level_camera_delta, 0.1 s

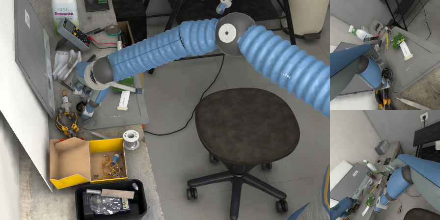R 167 1039 1638, -78 49 -39, -39 12 92, 154, tips 26 -17 196, 37 167 199, 7 168 200, -22 168 194. L -252 1285 1350, -37 93 -4, 14 1 -99, 31, tips 27 -36 198, 27 -115 199, 11 -69 115, -18 -65 101. Camera 1319, 1 70 72, 100 -1 0

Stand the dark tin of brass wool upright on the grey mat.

R500500500500500500500 L499494500500500500485t500491498i501508499m500500495r500499495
